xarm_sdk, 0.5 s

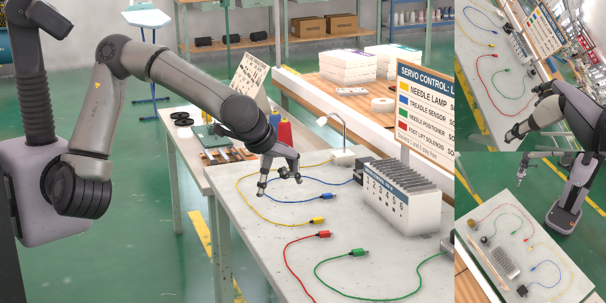R 412 -363 313, 0 0 -100, 100 0 0, 61, tips 13 -11 103, 13 89 104, 5 36 63, -8 34 55. Base. Camera -309 -1324 820, 50 80 -34, 84 -54 -6
arm.set_servo_cartesian([411.6, -363.1, 313.4, 179.9, -0.2, 90.0])
arm.set_gripper_position(639)
arm.move_thumb(12.7, -10.6, 103.2)
arm.move_index(12.9, 88.8, 103.9)
arm.move_middle(5.0, 36.4, 62.8)
arm.move_ring(-8.5, 33.7, 55.4)
base.move(0.0, 0.0, 0.0)

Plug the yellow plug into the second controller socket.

arm.set_servo_cartesian([413.2, -361.2, 313.4, 179.9, -0.1, 90.0])
arm.set_gripper_position(640)
arm.move_thumb(12.5, -10.3, 103.3)
arm.move_index(12.8, 88.9, 104.2)
arm.move_middle(4.8, 36.3, 63.0)
arm.move_ring(-8.5, 33.7, 55.2)
base.move(66.6, 52.9, -2.3)
